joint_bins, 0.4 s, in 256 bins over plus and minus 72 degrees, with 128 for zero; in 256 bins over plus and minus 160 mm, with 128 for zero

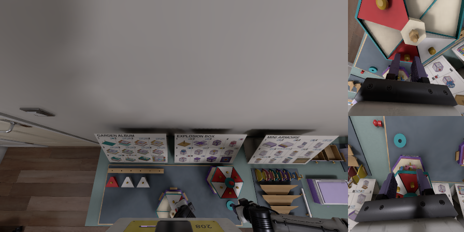R joints -2 74 -91 130 -4 -55 78, 22 -337 214, 0 0 -100, -25 97 0, 48. L joints -37 1 -55 107 -29 -84 -9, 13 -52 187, 0 -1 -100, 88 48 -1, 28. Torso joints 701. Base. Head 0 69. Camera 216 0 994, 36 0 -93, 0 -100 0

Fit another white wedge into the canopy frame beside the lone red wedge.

128 128 128 128 128 128 128 129 127 128 127 132 127 125 127 76 128 128 128 128 128 128
